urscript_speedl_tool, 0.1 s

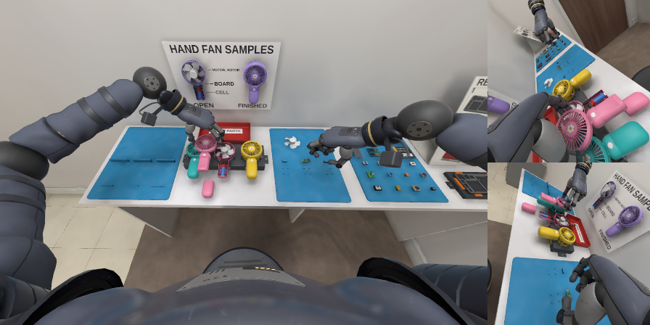R 238 398 286, 0 100 0, -81 0 59, 15, tips 18 26 106, 17 68 108, 6 43 74, -10 40 66, -21 39 60. L -128 413 375, 0 100 0, -100 0 2, 70, tips 15 -4 125, 24 -89 125, 6 -89 125, -10 -42 56, -22 -42 51. Base. Head -2 55. Camera 522, 0 82 57, 100 0 0

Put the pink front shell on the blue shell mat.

speedl(in_tool([0.000, 0.000, 0.000, 0.00, 0.00, 0.00]), a=5) # right
rq_move(216) # right
set_thumb([0.000, 0.000, 0.000]) # right
set_index([0.000, 0.000, 0.000]) # right
set_middle([0.000, 0.000, 0.000]) # right
set_ring([0.000, 0.000, 0.000]) # right
set_little([0.000, 0.000, 0.000]) # right
speedl(in_tool([0.035, 0.227, 0.000, 0.00, 0.00, 0.00]), a=5) # left
rq_move(108) # left
set_thumb([0.000, 0.000, 0.000]) # left
set_index([0.000, 0.000, 0.000]) # left
set_middle([0.000, 0.000, 0.000]) # left
set_ring([0.000, 0.000, 0.000]) # left
set_little([0.000, 0.000, 0.000]) # left
set_base([0.000, 0.000, 0.00])
set_head([0.00, 0.00])
